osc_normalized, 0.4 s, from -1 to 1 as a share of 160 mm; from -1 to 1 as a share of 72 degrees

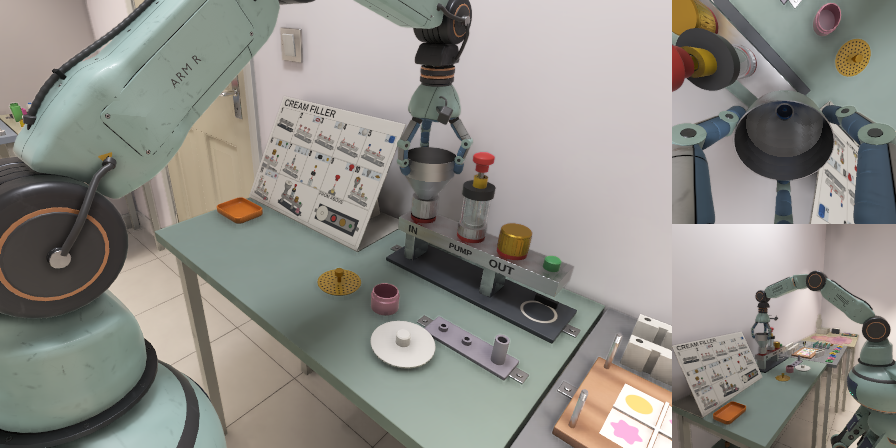R 579 -228 227, 1 -1 -100, 12 99 -1, 94, tips 0 -56 147, 49 27 147, -47 26 147. Base. Camera -219 -378 519, 81 35 -48, 40 -92 0

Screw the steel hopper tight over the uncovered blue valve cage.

[0.003, 0.000, -0.002, 0.006, -0.005, -0.665, -0.12, 0.000, 0.000, 0.000, 0.000, 0.000, 0.000, 0.000, 0.000, 0.000, 0.000, 0.000, 0.000]
